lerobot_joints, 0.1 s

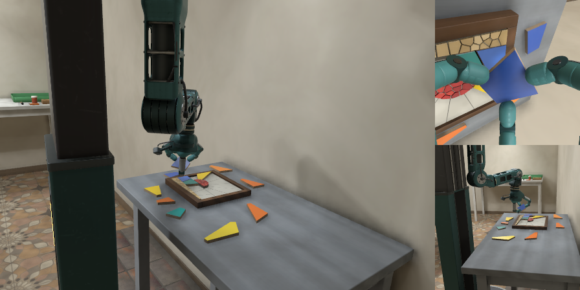R joints -56 -11 108 2 -102 -12, 231 272 889, 18 56 -81, 34 74 59, 41, tips 0 -29 137, 24 14 136, -25 15 137. Torso joints 823. Base. Camera -176 -701 1230, 47 84 -25, 88 -48 4
{"j1.pos": -55.5, "j2.pos": -10.7, "j3.pos": 108.5, "j4.pos": 2.4, "j5.pos": -102.4, "j6.pos": -11.7, "grip.pos": 28, "thumb_x.pos": 0.0, "thumb_y.pos": -28.8, "thumb_z.pos": 136.8, "index_x.pos": 24.3, "index_y.pos": 14.0, "index_z.pos": 136.4, "middle_x.pos": -25.5, "middle_y.pos": 14.7, "middle_z.pos": 136.9, "t1.pos": 823.1, "forward.pos": 0.0, "left.pos": 0.0, "turn_left.pos": 0.0}

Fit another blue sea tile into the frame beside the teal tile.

{"j1.pos": -56.4, "j2.pos": -7.0, "j3.pos": 105.1, "j4.pos": -8.9, "j5.pos": -108.5, "j6.pos": -28.4, "grip.pos": 18, "thumb_x.pos": 0.0, "thumb_y.pos": -24.8, "thumb_z.pos": 134.8, "index_x.pos": 20.7, "index_y.pos": 11.3, "index_z.pos": 134.7, "middle_x.pos": -20.6, "middle_y.pos": 11.8, "middle_z.pos": 134.2, "t1.pos": 823.2, "forward.pos": 0.0, "left.pos": 0.0, "turn_left.pos": 0.0}
